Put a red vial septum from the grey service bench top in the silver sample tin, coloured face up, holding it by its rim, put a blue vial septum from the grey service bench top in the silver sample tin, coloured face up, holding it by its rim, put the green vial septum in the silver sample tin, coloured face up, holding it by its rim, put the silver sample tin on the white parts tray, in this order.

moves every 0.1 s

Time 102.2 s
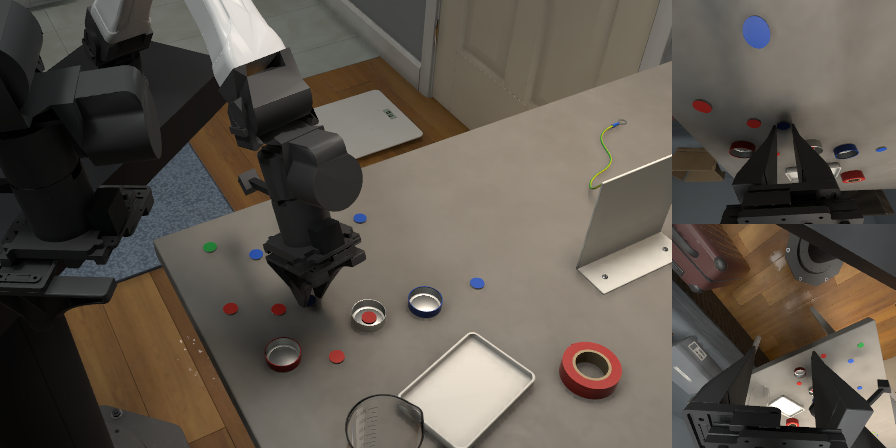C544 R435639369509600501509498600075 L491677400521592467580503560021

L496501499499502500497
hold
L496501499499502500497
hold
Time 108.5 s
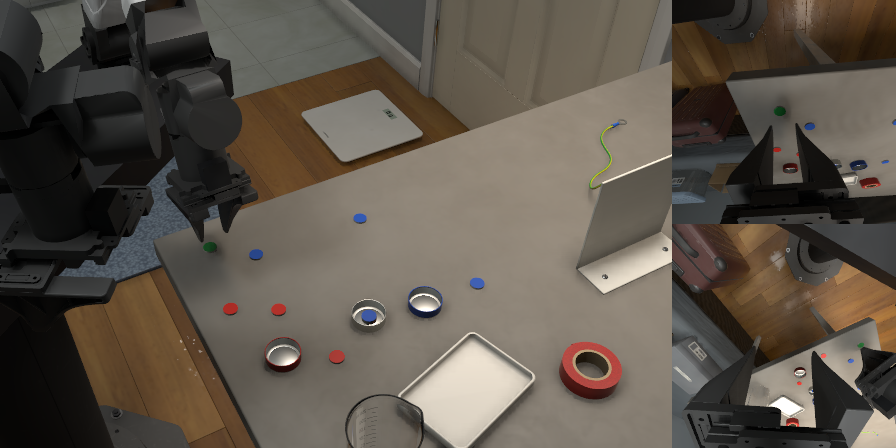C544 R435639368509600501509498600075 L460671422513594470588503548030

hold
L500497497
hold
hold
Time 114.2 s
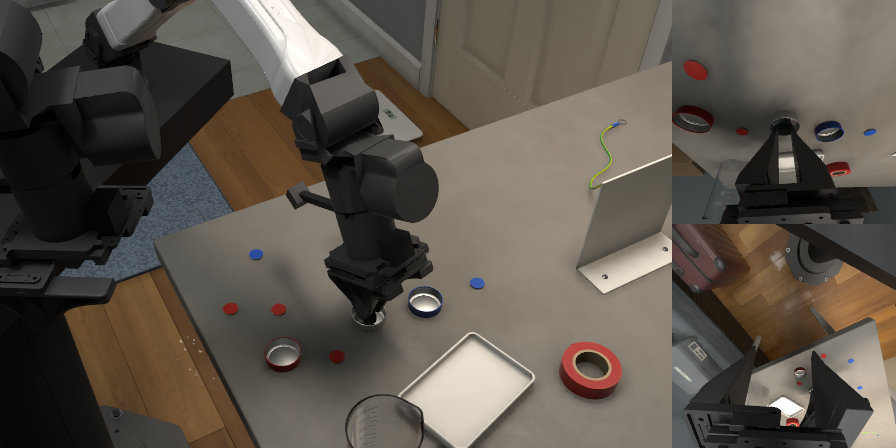C544 R435639368509600501509498600075 L509674393524592468575503566017

hold
hold
hold
L500500500500500500500
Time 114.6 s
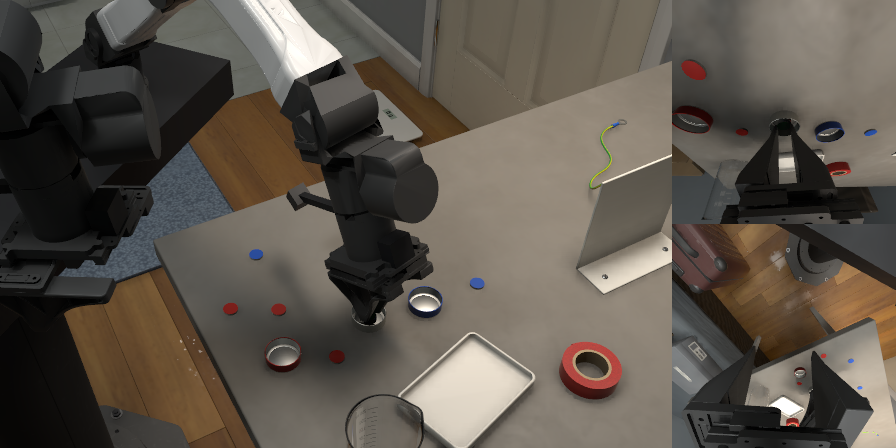C544 R435639368509600501509498600075 L509675393525591468575503566017

hold
hold
hold
L501500501500500500503
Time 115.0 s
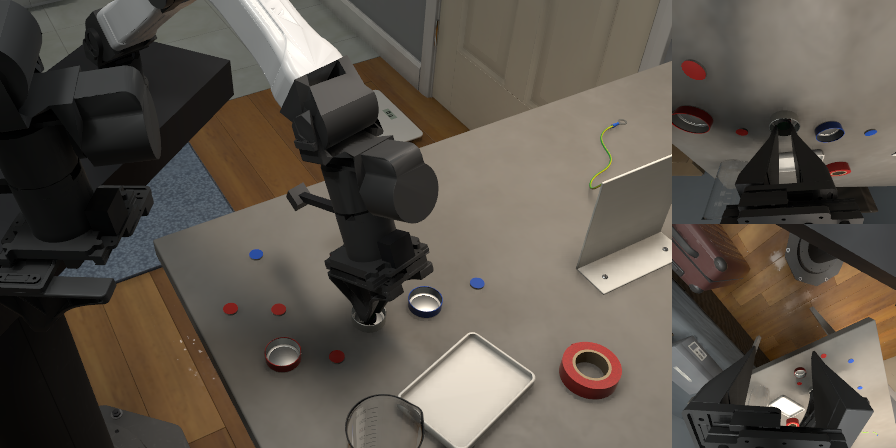C544 R435639368509600501509498600075 L509675393524591468575503566017

hold
L501499501
L502494502500499500500
L503486503501498500500
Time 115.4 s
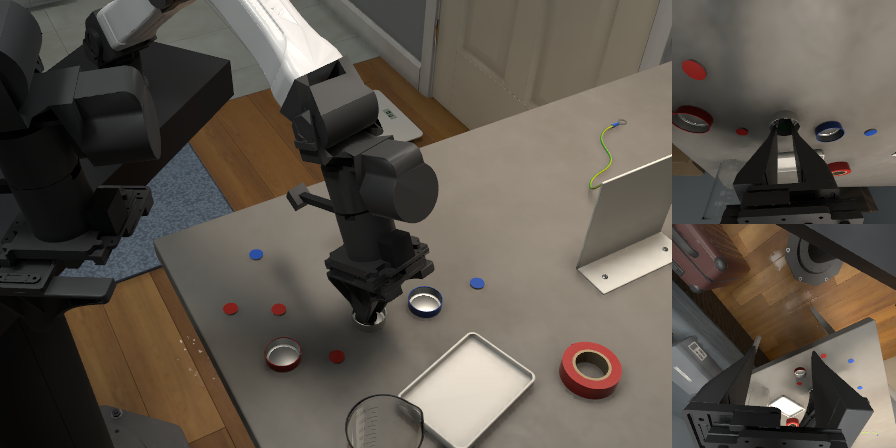C544 R435639368509600501509498600075 L509675393524591468575503566020

L510477497498498497500
L518467489494498493500
L520467487489499488500
L515472493486500485500
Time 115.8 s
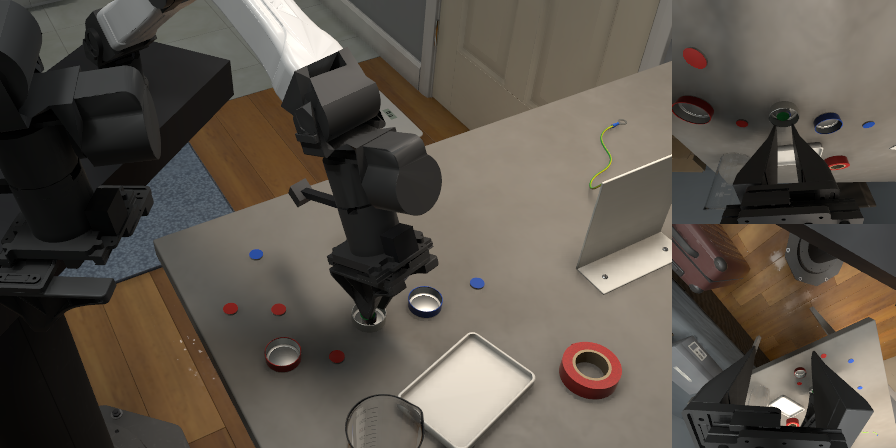C544 R435639368509600501509498600075 L511672392526590466575503566020

L507477502483500482500
L501481509483500481536
L504483505484500482500
hold
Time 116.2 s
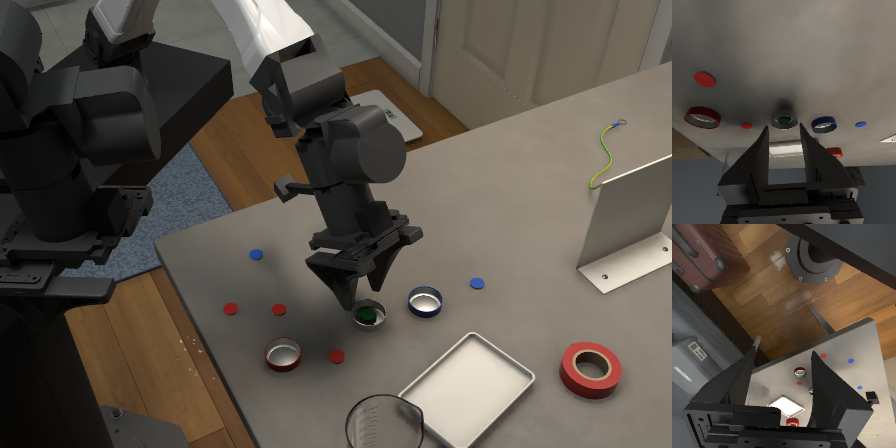C544 R435639368509600501509498600075 L507671397534584458575503566052

hold
hold
hold
hold
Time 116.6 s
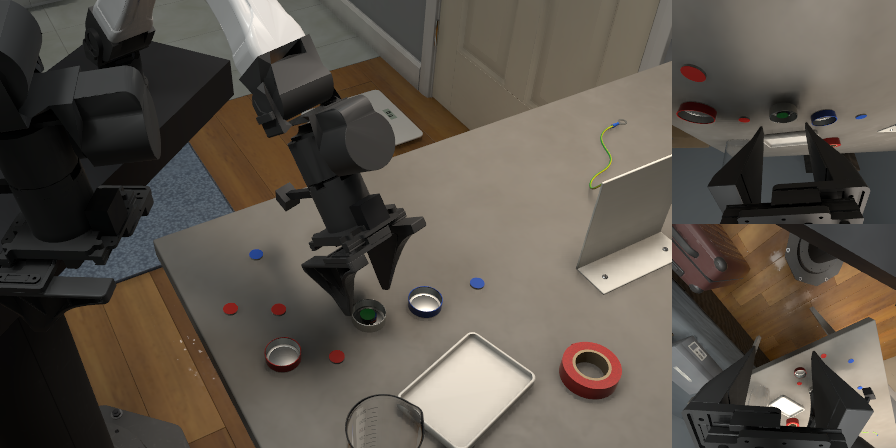C544 R435639368509600501509498600075 L509670394540578452575502566056

hold
hold
L511490496494499493500
L515494491491499490500
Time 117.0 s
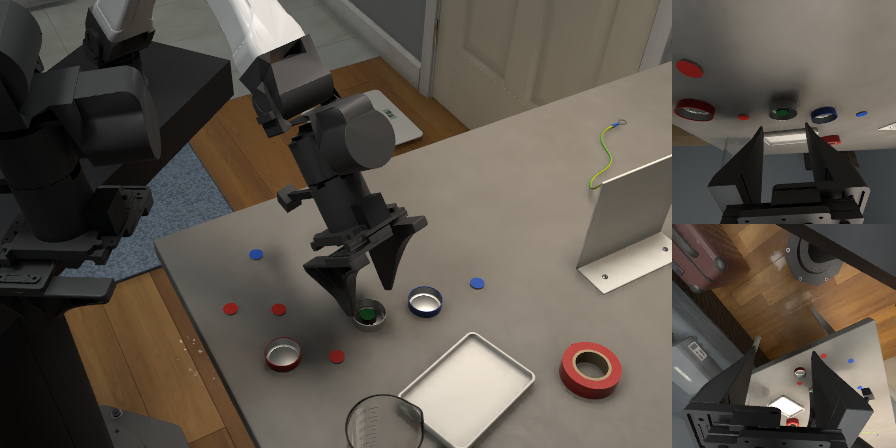C544 R435639368509600501509498600075 L509669394540577451575502566056

L515499492489499488500
L512503495490499489500
L506506501493499492500
L502508506496499495500
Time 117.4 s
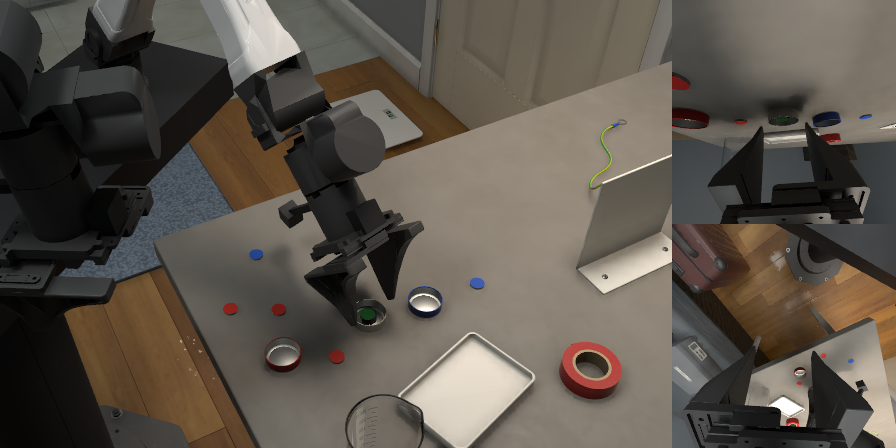C544 R435639368509600501509498600075 L510673393545572446576502566056

L502504506498499496500
hold
L506495502
L507493501
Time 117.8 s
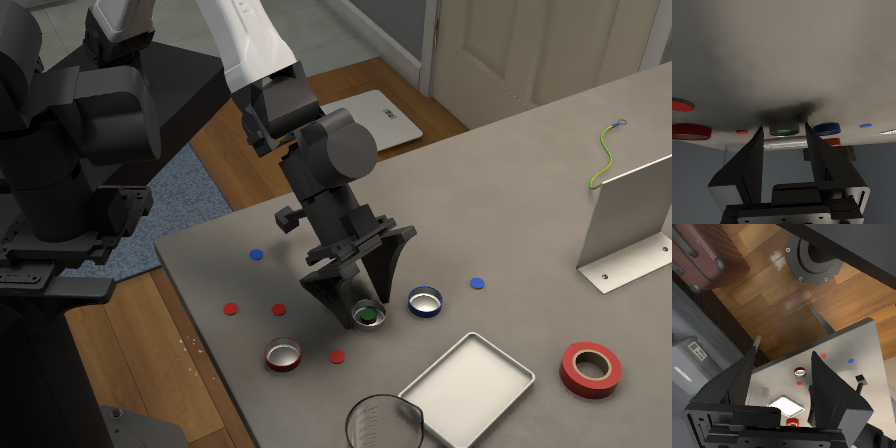C544 R435639368509600501509498600075 L509676394545571446576502565056

hold
L506495502499499497482
L505495503
hold
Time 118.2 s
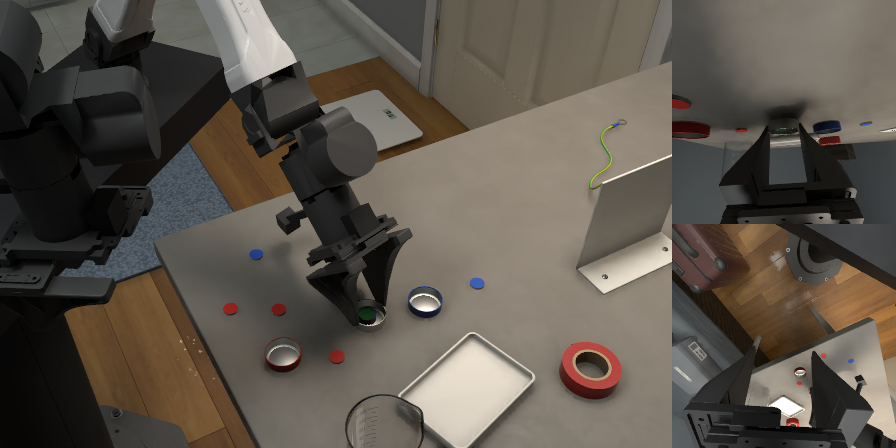C544 R435639368509600501509498600075 L509675394546570445576502565039

hold
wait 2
L504492504503499500500
L503488504505499503500
L504479503504498503500
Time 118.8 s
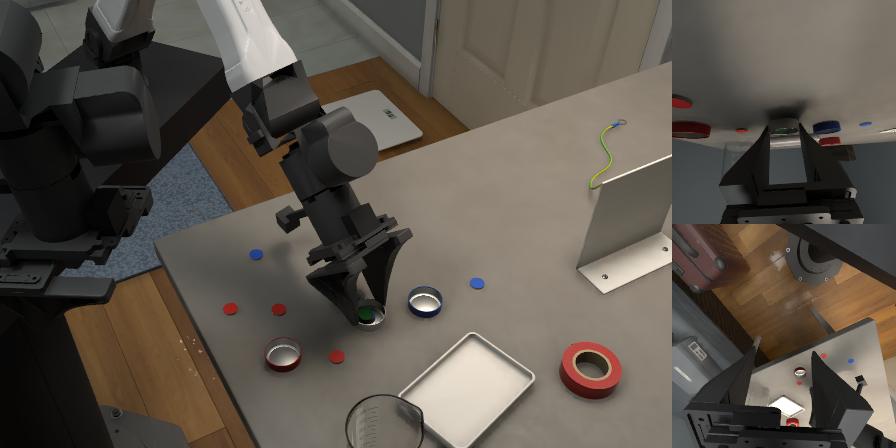C544 R435639368509600501509498600075 L509675394545572447576502566039

L507471499
L513473492502497502500
L520479485503497503500
L530488474503498504500
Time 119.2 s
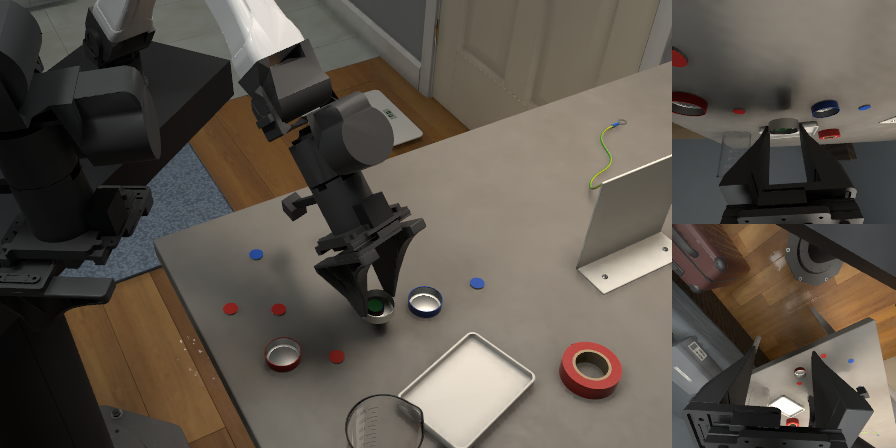C544 R435639368509600501509498600075 L513667390544572447575502566039

L536505467504498505500
L535523469506498507500
L530533476507498508500
L526533482506498507500
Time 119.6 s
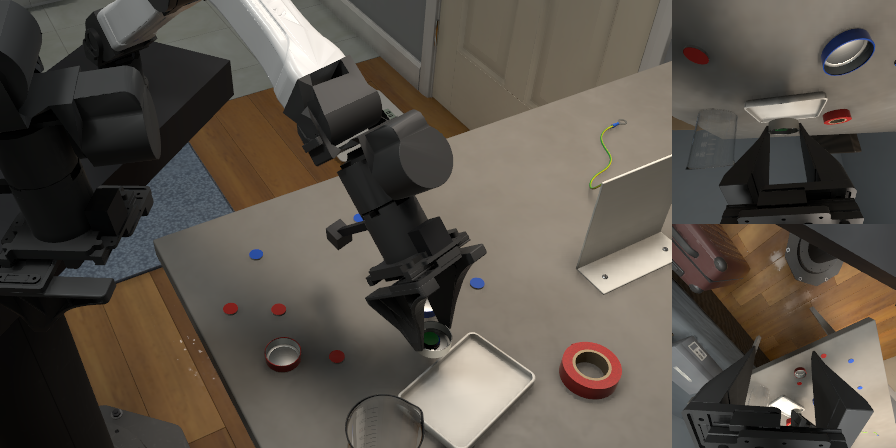C544 R435639368509600501509498600075 L527665375546571446575502566039

L522528486504497504500
L516523492
L509521498502498503500
L504519503
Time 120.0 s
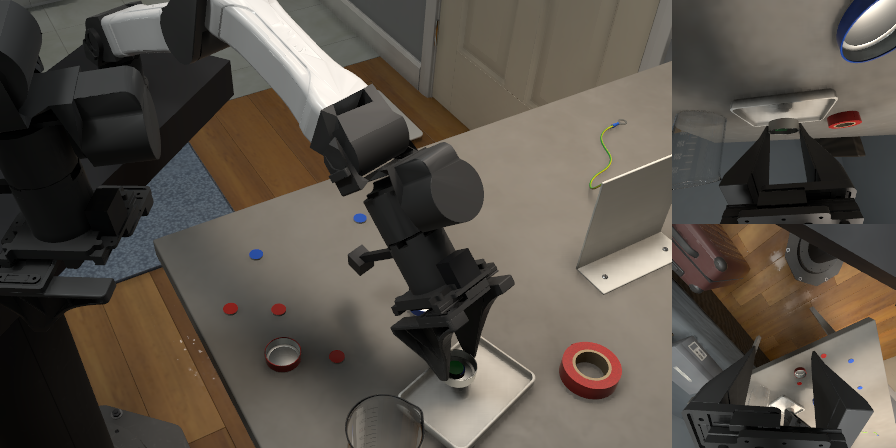C544 R435639368509600501509498600075 L532669371546571446575502566039

hold
hold
hold
L506503502498498499500
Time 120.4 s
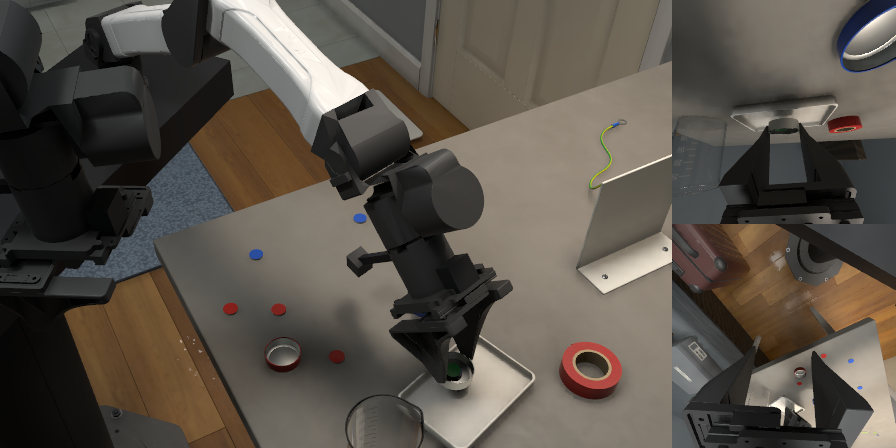C544 R435639368509600501509498600075 L531670371545572447575502566039

L509497499496498497500
L509499498
L508503500496498497500
L507503500
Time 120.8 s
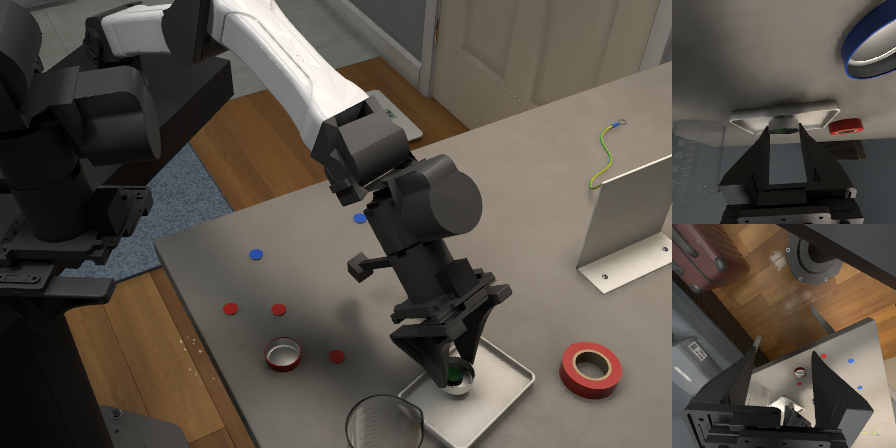C544 R435639368509600501509498600075 L532672371546570446575502566039

L505506502497498498500
L504504504498498499500
L504499504499498500500
L502500505
hold
hold
L500500500500500500500
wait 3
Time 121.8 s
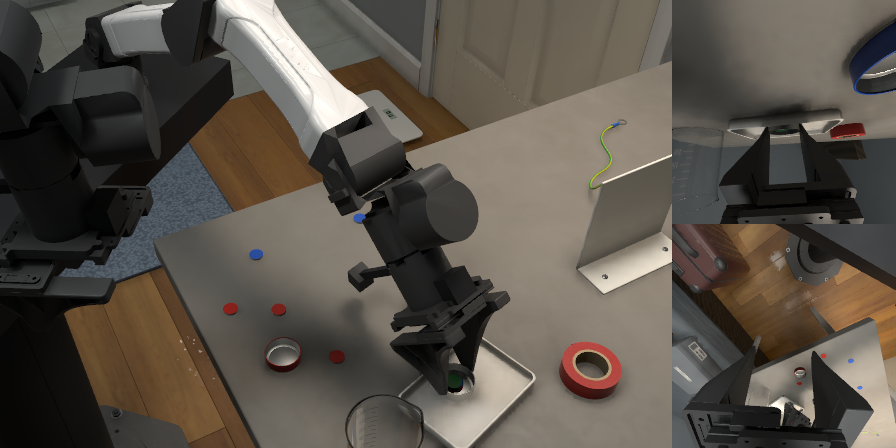C544 R435639368509600501509498600075 L532674370547569445575502566039

L501500501500500500510
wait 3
L501497501500499500500
L502490503500498501500
L503483505501498501500
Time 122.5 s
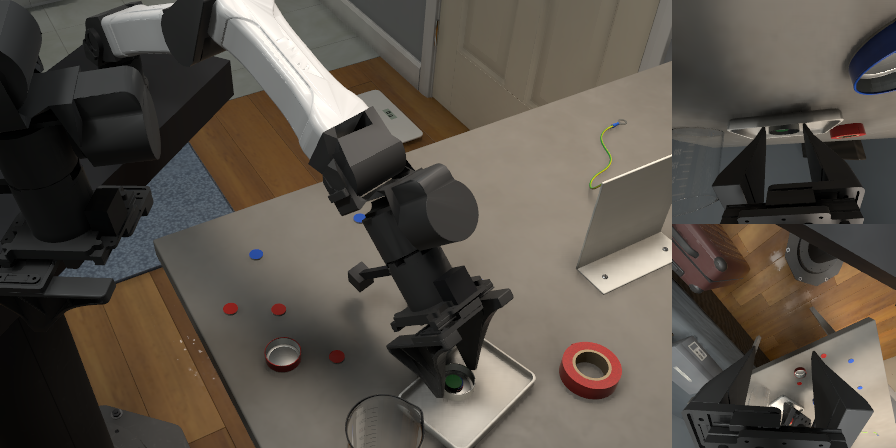C544 R435639368509600501509498600075 L532674370547569445575502566049

L502476506502498502500
L500466507502498502500
L495456513502498503500
L485450523504498504500
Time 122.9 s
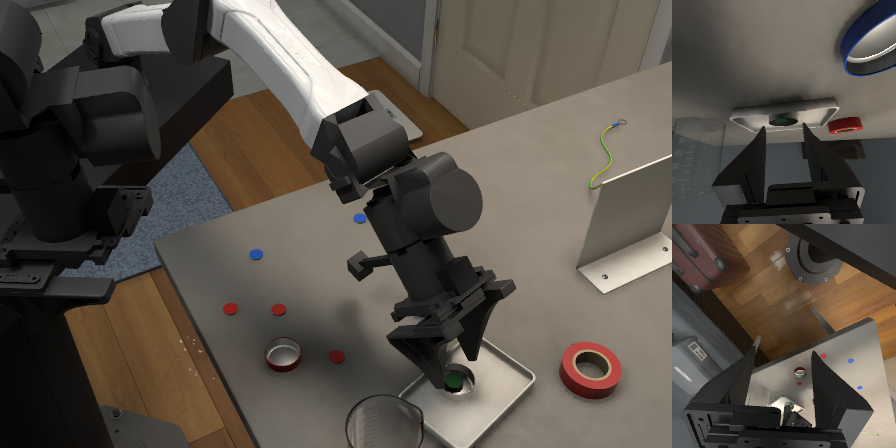C544 R435639368509600501509498600075 L531670371545571446575503567049

L474441534505498505500
L468435541506498506500
L465438542506498506500
L468448540506498506513
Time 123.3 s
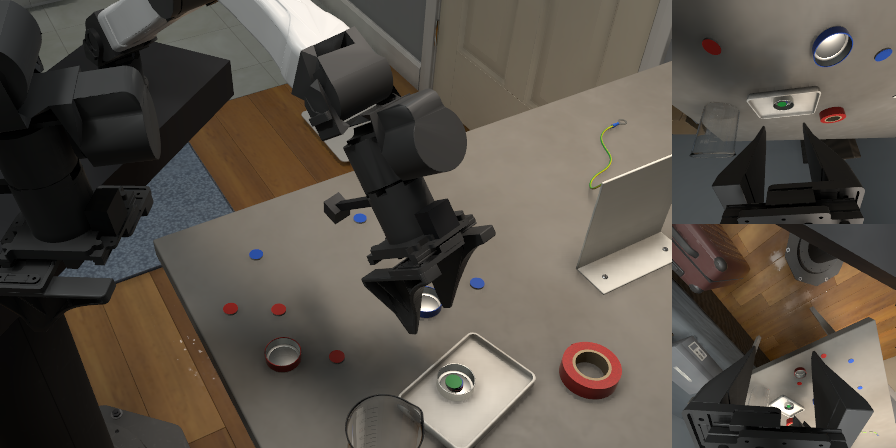C544 R435639368509600501509498600075 L524655380542576450574503567049

L471463536507498507500
L475478531507498507517
L482487524
L486491519504499504500
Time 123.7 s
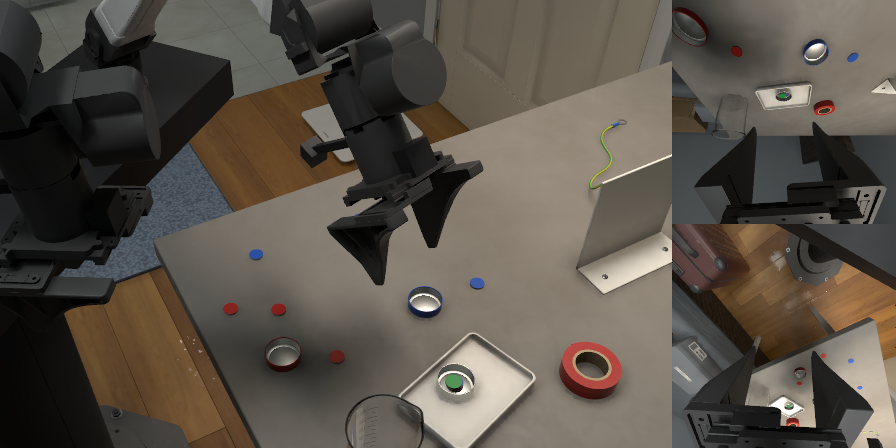C544 R435639368509600501509498600075 L517646387539579453574503567075

L491492514502499502500
hold
hold
hold
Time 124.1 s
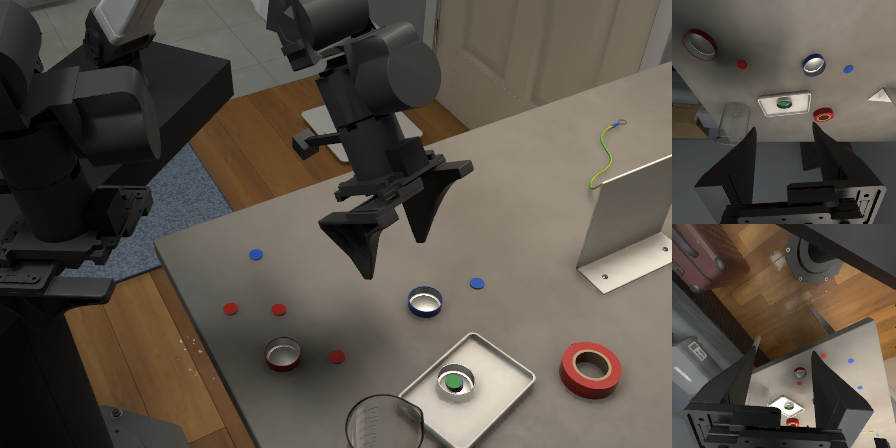C544 R435639368509600501509498600075 L515647389537581455574503567075

hold
hold
hold
hold
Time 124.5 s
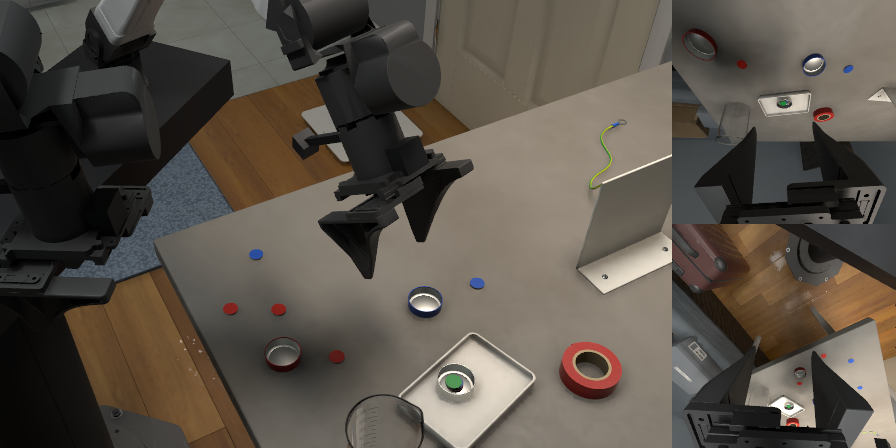C544 R435639368509600501509498600075 L515646389537581455574503567075

hold
hold
hold
hold
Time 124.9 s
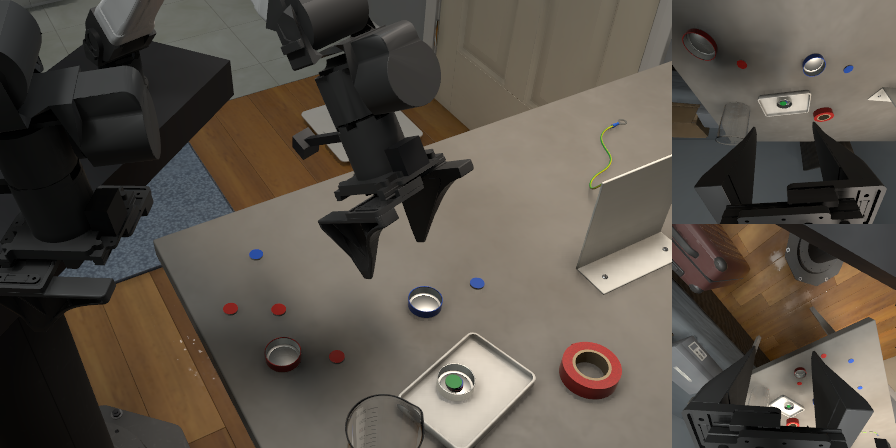C544 R435639368509600501509498600075 L515646389537581455574503567075

done
